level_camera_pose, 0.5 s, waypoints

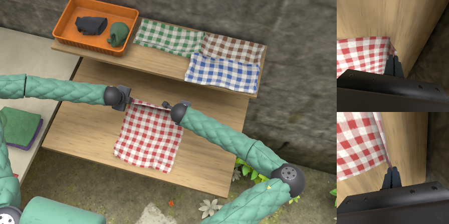R 87 1598 830, 13 88 46, 24 -48 84, 2. L -173 1599 902, 30 87 40, 30 -49 82, 2. Base. Camera 1705, 0 89 46, 100 -1 0
R522900458513588546524452584002 L457900475530587540530451582002 B500500500

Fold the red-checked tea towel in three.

R518911445514586549524449583000 L453911463535584541527449582001
